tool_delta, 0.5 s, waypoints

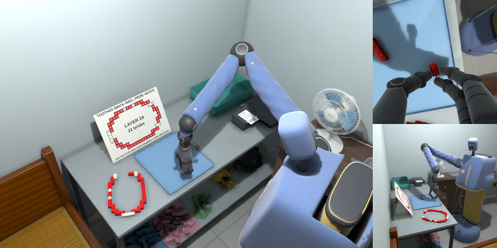R 35 1485 1194, 1 100 0, 40 0 -92, 8, tips 0 -17 177, 15 18 178, -15 9 177. Base. Camera 2320, 2 69 72, 100 -3 0

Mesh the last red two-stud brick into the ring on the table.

R395465499501499406492t500502499i500498499m500500500 B500500500
